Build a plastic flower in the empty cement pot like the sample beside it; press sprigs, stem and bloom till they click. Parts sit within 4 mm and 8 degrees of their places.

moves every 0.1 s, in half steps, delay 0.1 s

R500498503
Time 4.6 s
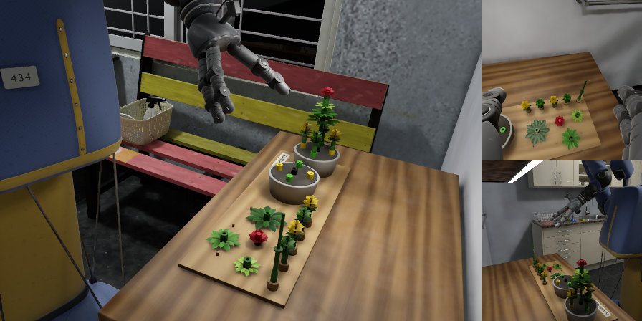C527 R510560433561563452437502422152t500408677i515590678m485590678e417429411

B497502500
B489507500
B479514500
B469521500
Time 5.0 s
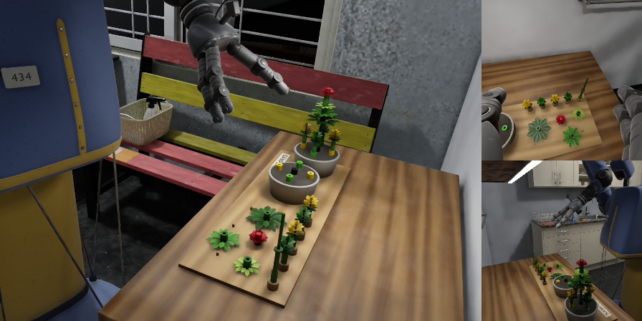C527 R509560436561563452437502422152t500408677i515590678m485590678e416429414

R497496510 B461527500
B455531500
B450534500
B449535500
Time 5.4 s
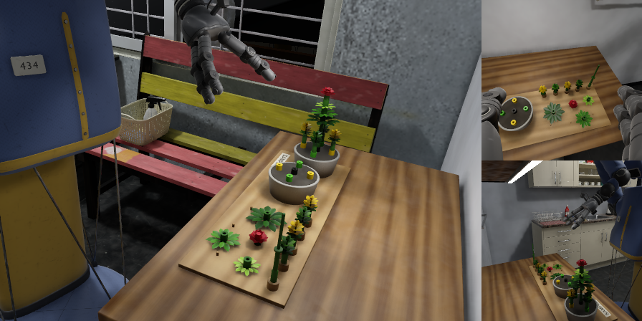C527 R503560459561563452437502422152t500408677i515590678m485590678e411428434

B450534500
B454531500
B459528500
B466523500
